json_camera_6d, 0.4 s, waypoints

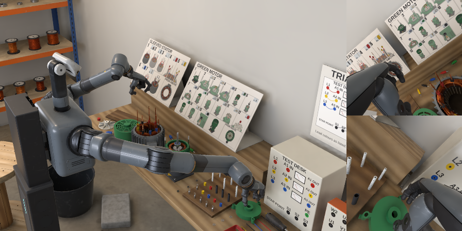R 336 365 1876, 0 88 47, 77 -30 56, 49, tips 17 14 124, 27 79 125, 6 80 125, -13 40 67. L -177 -119 2303, -1 88 48, -79 29 -54, 28, tips 17 -16 108, 27 -78 109, 6 -44 75, -13 -40 66. Base. Camera 1292, 0 -88 -48
{"right": {"position": [0.336, 0.365, 1.876], "rotation": [-0.633, -0.369, 0.680, 0.774, -0.298, 0.559], "gripper": 0.049, "thumb": [0.017, 0.014, 0.124], "index": [0.027, 0.079, 0.125], "middle": [0.006, 0.080, 0.125], "ring": [-0.013, 0.040, 0.067]}, "left": {"position": [-0.177, -0.119, 2.303], "rotation": [0.616, 0.381, -0.690, -0.788, 0.290, -0.543], "gripper": 0.028, "thumb": [0.017, -0.016, 0.108], "index": [0.027, -0.078, 0.109], "middle": [0.006, -0.044, 0.075], "ring": [-0.013, -0.040, 0.066]}, "base": [0.000, 0.000, 0.000]}

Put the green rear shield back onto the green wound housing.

{"right": {"position": [0.332, 0.392, 1.894], "rotation": [-0.633, -0.370, 0.680, 0.774, -0.298, 0.559], "gripper": 0.050, "thumb": [0.017, 0.013, 0.124], "index": [0.026, 0.080, 0.125], "middle": [0.006, 0.080, 0.124], "ring": [-0.013, 0.041, 0.067]}, "left": {"position": [-0.176, -0.118, 2.303], "rotation": [0.615, 0.380, -0.691, -0.788, 0.289, -0.543], "gripper": 0.029, "thumb": [0.017, -0.016, 0.108], "index": [0.027, -0.078, 0.109], "middle": [0.006, -0.044, 0.074], "ring": [-0.013, -0.041, 0.066]}, "base": [0.000, 0.000, 0.000]}
